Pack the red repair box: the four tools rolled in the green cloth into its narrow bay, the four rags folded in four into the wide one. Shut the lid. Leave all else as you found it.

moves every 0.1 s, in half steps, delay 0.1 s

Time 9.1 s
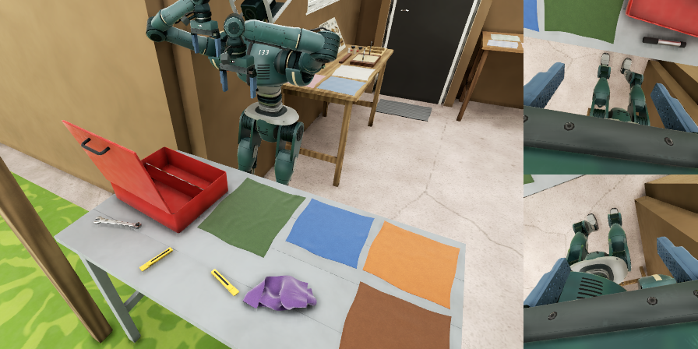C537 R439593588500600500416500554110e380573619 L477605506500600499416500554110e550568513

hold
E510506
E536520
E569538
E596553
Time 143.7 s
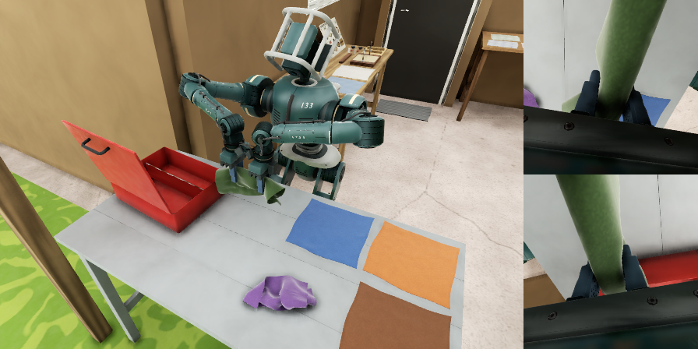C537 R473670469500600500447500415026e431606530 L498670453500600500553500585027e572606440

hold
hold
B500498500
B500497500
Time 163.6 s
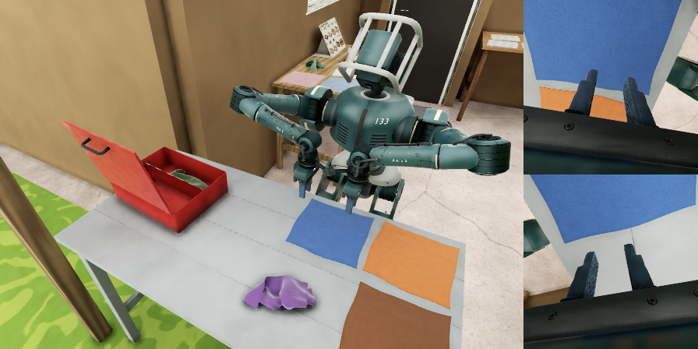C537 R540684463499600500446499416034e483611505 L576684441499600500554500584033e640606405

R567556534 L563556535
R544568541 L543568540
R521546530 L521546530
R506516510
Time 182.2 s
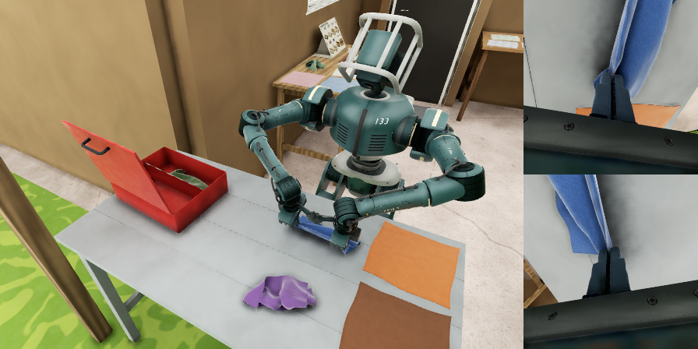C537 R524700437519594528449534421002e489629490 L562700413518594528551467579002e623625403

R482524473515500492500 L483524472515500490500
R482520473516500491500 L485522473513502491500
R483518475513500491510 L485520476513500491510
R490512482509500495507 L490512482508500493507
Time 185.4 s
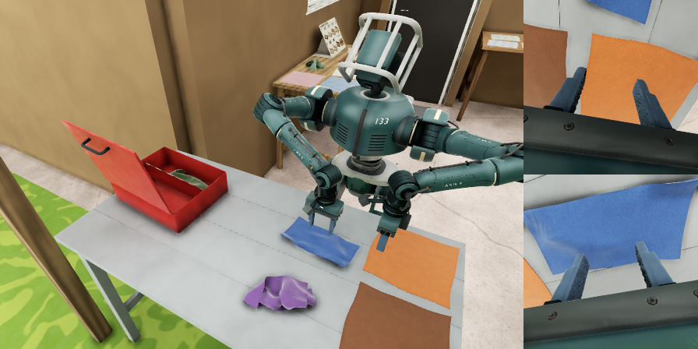C537 R545692428500600500416500554060e503608483 L587680402500600500554500584060e661611405

R500518500e503504495
R501536502500502500500e505512490
R503544500500504500500e505520488
R503544500500504500500e505522488
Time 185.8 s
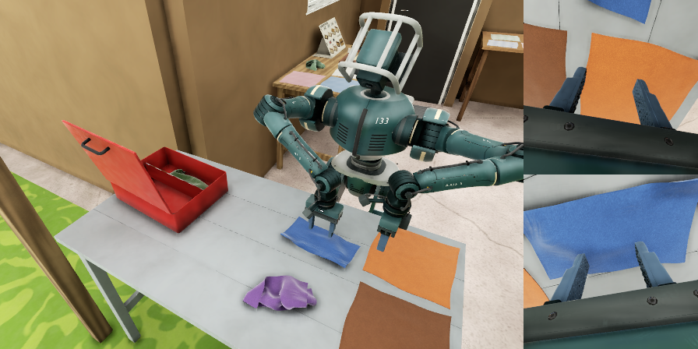C537 R545699428500600500417500555060e503611481 L588680402500600500554500584060e661611405

R503538500e505518490
R501532502500502500500
R500524500
R500514500
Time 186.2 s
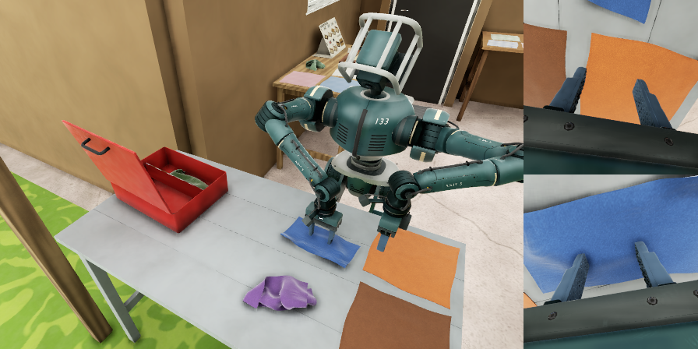C537 R545706428500600500418500557060e504614479 L588680402500600500554500584060e661611405

R500510500
R500510500
hold
hold
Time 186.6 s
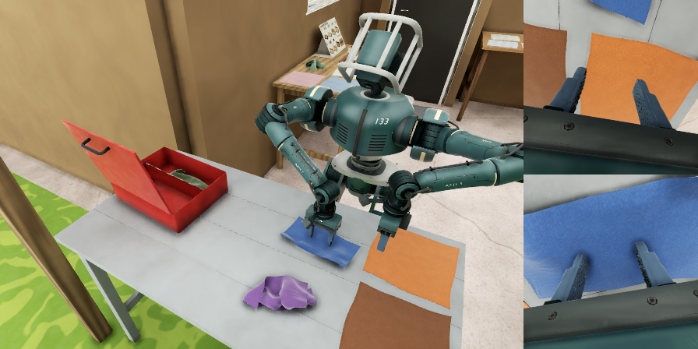C537 R545707428500600500417500556060e504615479 L588680402500600500554500584060e661611405

R500502500
hold
R500502500500500500495
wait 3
R500502500500500500496
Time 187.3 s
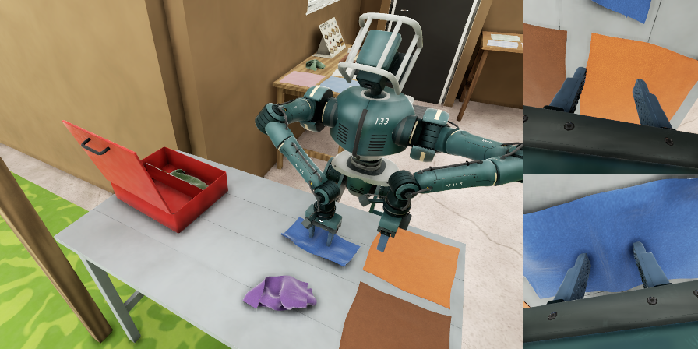C537 R545707428500600500417500556055e504615479 L588680402500600500554500584060e661611405

hold
hold
hold
R500502500500500500496
hold
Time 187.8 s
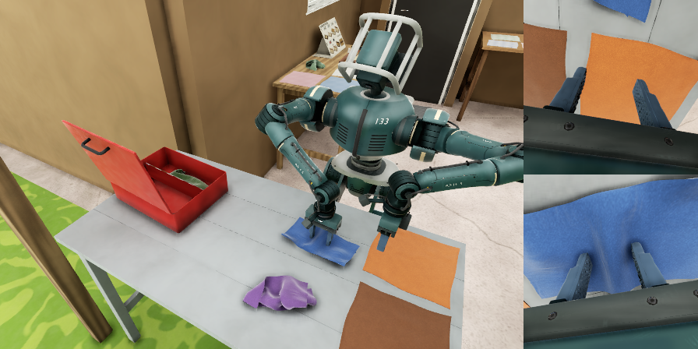C537 R545707428500600500417500557047e504615479 L588680402500600500554500584060e661611405

hold
hold
R500502500500500500496
hold
hold
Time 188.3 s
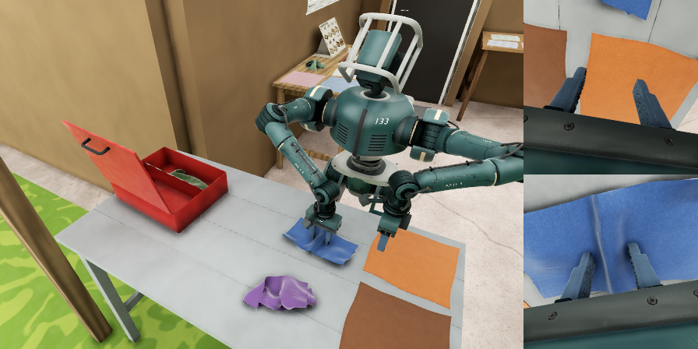C537 R545707428500600500418500557043e504615479 L588680402500600500554500584060e661611405

hold
R500502500500500500496
hold
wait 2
R498502501500500500490
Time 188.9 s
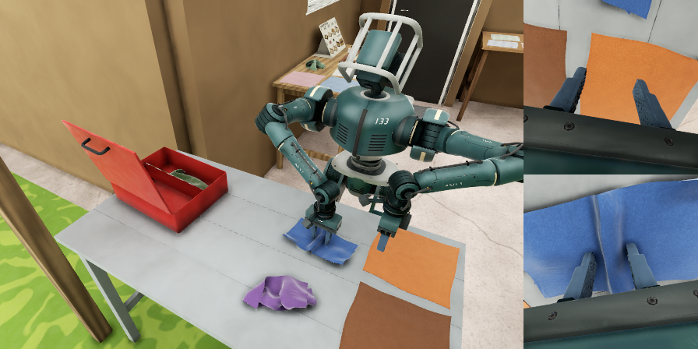C537 R545707428500600500418500557039e504615479 L588680402500600500554500584060e661611405

R498502501500500500490
hold
R500502500500500500503
R500502500500500500494
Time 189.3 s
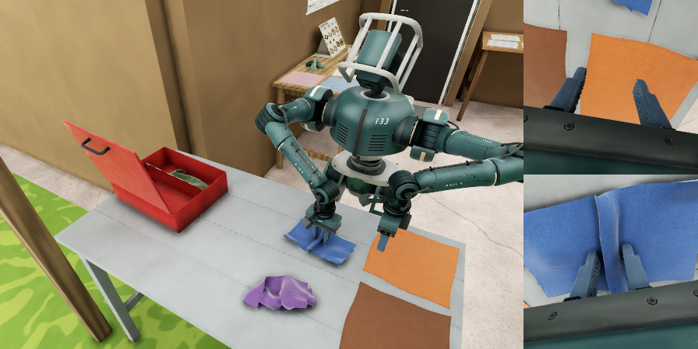C537 R545707428500600500418500557032e504615479 L588680402500600500554500584060e661611405

R500502500500500500490
hold
R500502500501500502503
R500502500501500502494
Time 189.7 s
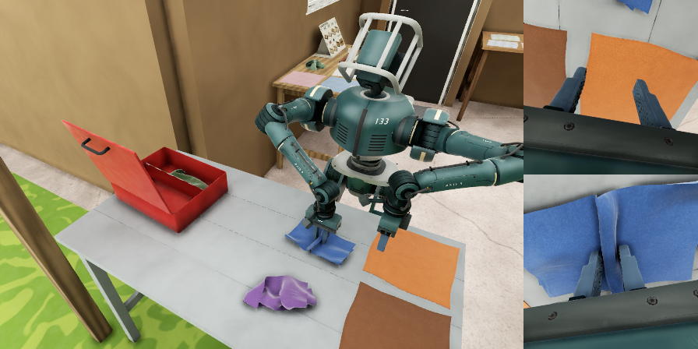C537 R545707428500600500418500557023e504615479 L588680402500600500554500584060e661611405

R500502500500500500500
hold
hold
R500502500500500500492
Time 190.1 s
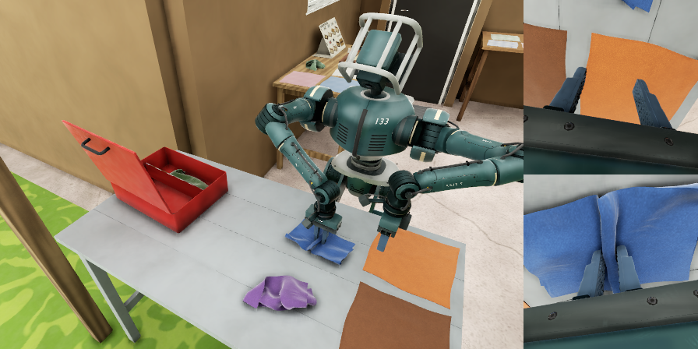C537 R545707428500600500418500557017e504615479 L588680402500600500554500584060e661611405

R500502500500500500492
R500502500500500500494
R498502501500500500494
R498502501500500500494
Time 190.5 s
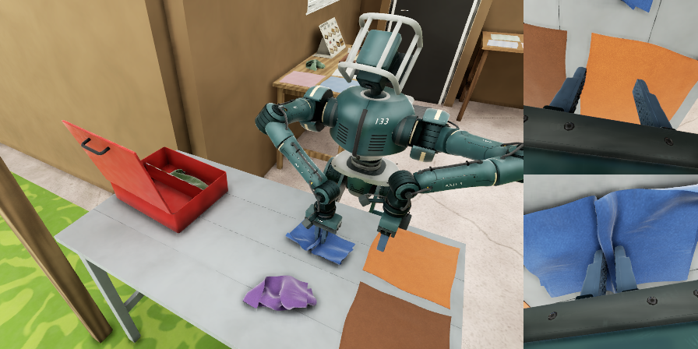C537 R545707428500600500418500557010e504615479 L588680402500600500554500584060e661611405

R498504501500500500495
R500504500501500502495
hold
hold
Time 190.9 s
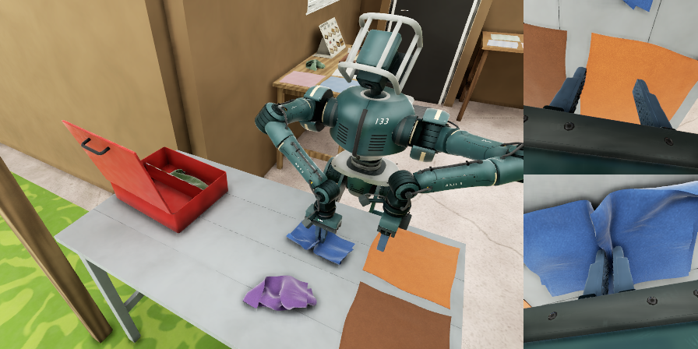C537 R545707428500600500418500557004e504615479 L588680402500600500554500584060e661611405

hold
R500476500
R500448500
R500432500502500499490e495462518
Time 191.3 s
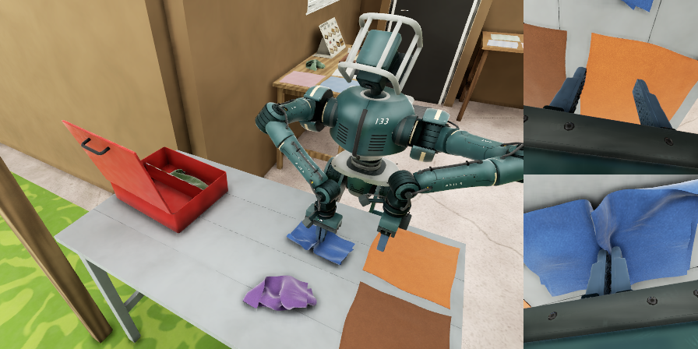C537 R545704428499600500418500557004e504612480 L588680402500600500554500584060e661611405

R500430500e497460518
R500430500500500500500
R500432500
R497434503
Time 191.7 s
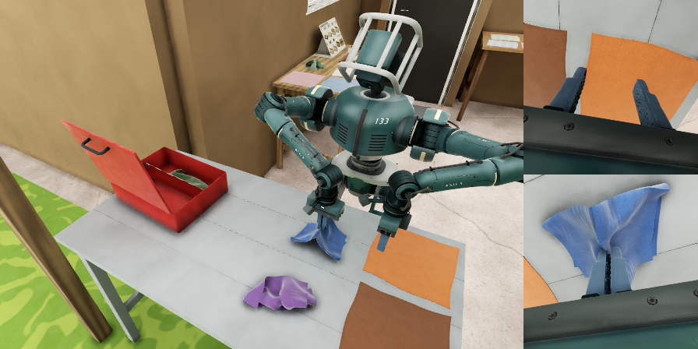C537 R545689428500600500418500557003e503605484 L588680402500600500554500584060e661611405

R490432504
R478434508e488468529
R465438512e483470536
R452446518e473478542
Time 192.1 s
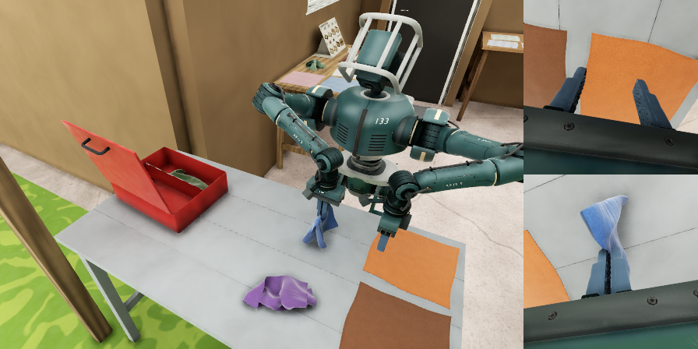C537 R542674430500600500418500557003e501598490 L588680402500600500554500584060e661611405

R443454520e469484546
R438456523e469486546
R435458523e470490548
R436458521500500500500e473492545
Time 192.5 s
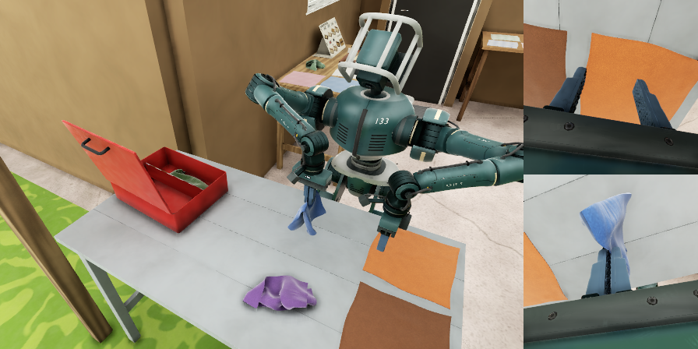C537 R530664434500600500418500557003e494595500 L588680402500600500554500584060e661611405

R436458521e476492545
R438456523
R438458523
R438458523
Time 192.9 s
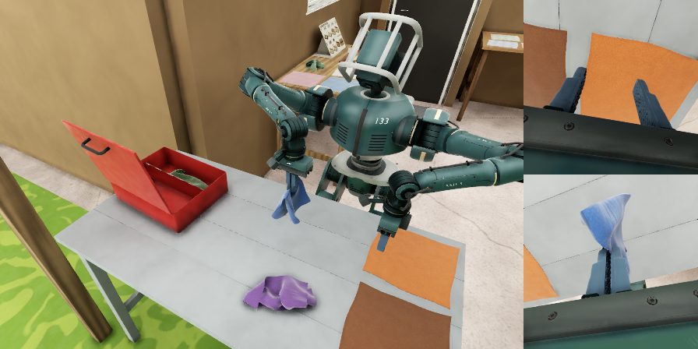C537 R516655439500600500418500557003e489594510 L588680402500600500554500584060e661611405

R442462522
R464476513
R486490505
hold
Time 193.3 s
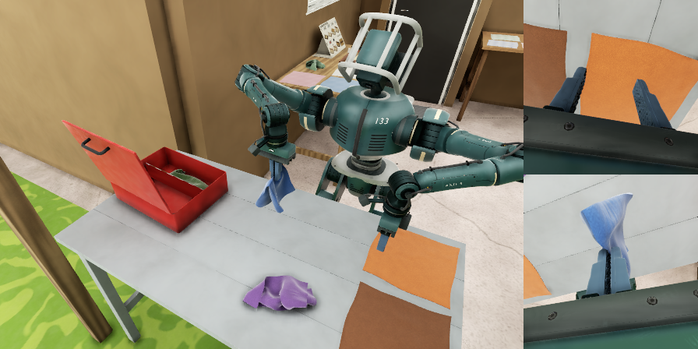C537 R506649443500600500418500557003e486594515 L588680402500600500554500584060e661611405

hold
hold
hold
hold
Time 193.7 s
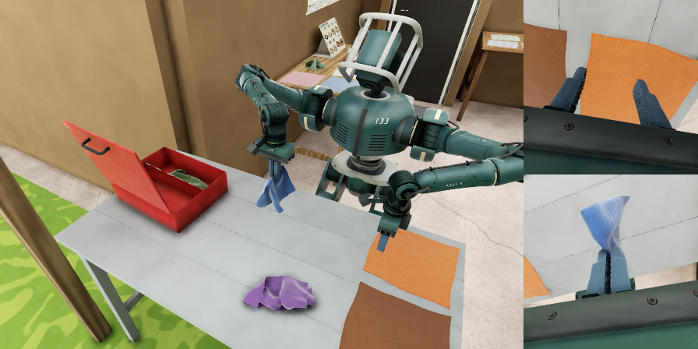C537 R506649442500600500418500557003e486594515 L588680402500600500554500584060e661611405

hold
hold
hold
hold
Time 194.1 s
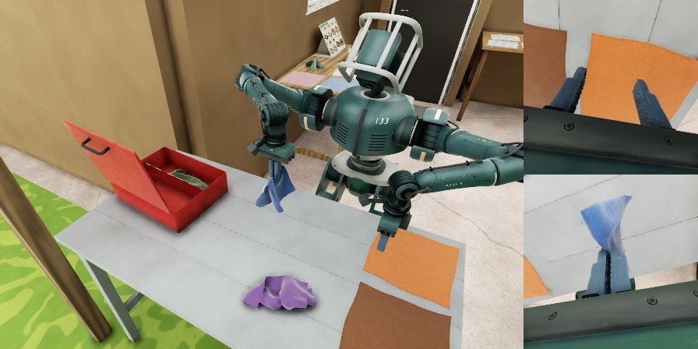C537 R506649442500600500418500557003e486594515 L588680402500600500554500584060e661611405

hold
hold
hold
hold
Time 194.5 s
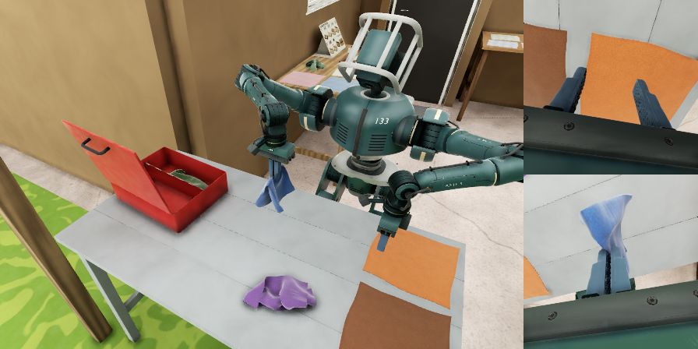C537 R506649442500600500418500557003e486594515 L588680402500600500554500584060e661611405

hold
hold
hold
hold
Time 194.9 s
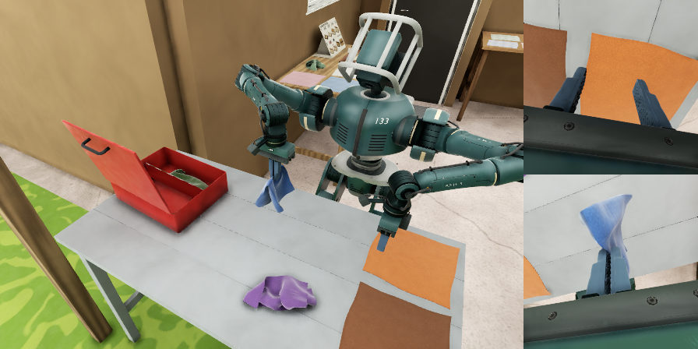C537 R506649442500600500418500557003e486594515 L588680402500600500554500584060e661611405

hold
B500498500
B500495500
B500490500
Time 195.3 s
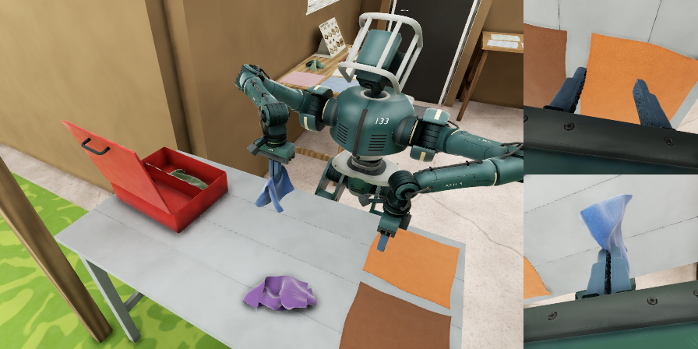C537 R506649443500600500418500557003e486594515 L587680402500600500554500584060e660611406

B501487500
B501483500
B501480500
R500500500 B501476500
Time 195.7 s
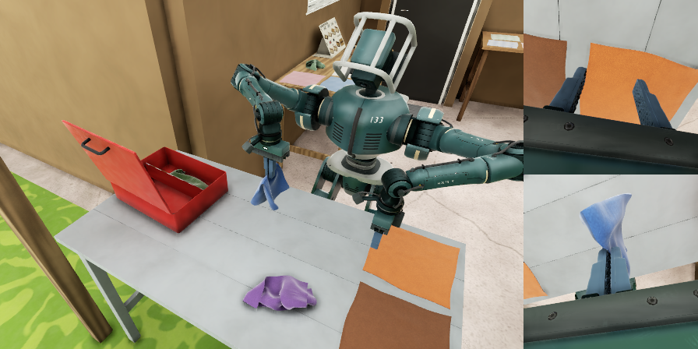C537 R501649446500600500418500557003e480594519 L582680405500600500554500584060e655611409

B501474500
B501471500
B501469500
B502466500
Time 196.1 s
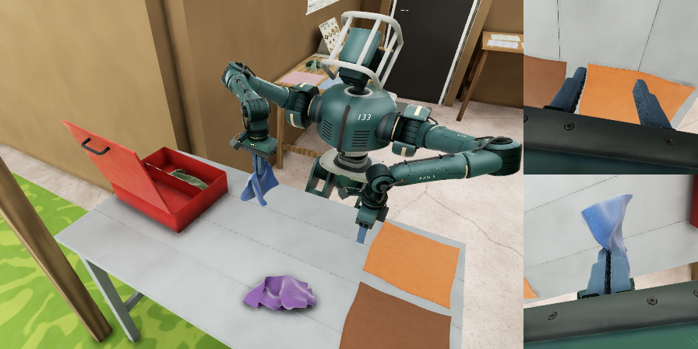C537 R491649452500600500418500557003e469594525 L572680412500600500554500584060e644611416

B502464500
B502463500
B501462501
B501461501
